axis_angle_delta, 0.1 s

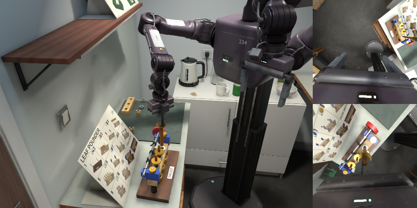R 477 -110 281, 0 0 -100, -99 12 0, 11. L 431 300 575, 0 0 -100, 0 -100 0, 110. Base. Camera 1044 599 930, -52 -68 -52, -78 63 -4

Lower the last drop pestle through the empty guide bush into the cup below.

right position: 0.1 0.1 -1.0; rotation: 0.84 0.51 0.19 0.1; gripper: 0.8
left position: 0.0 0.0 0.0; rotation: 1.00 -0.07 0.02 0.1
base: 0.0 0.0 0.0
